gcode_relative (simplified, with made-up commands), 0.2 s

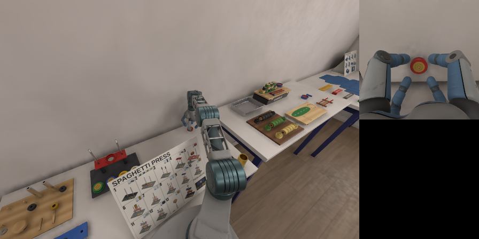R 688 -270 49, -1 1 -100, 65 76 0, 60, tips 0 -40 158, 40 0 158, 0 40 158, -40 0 158. Base. Camera 19 128 761, 70 -32 -64, -41 -91 0

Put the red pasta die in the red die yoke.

G91 G1 X4.2 Y2.6 Z-5.1 A0.0 B-0.1 C0.6 S60.9
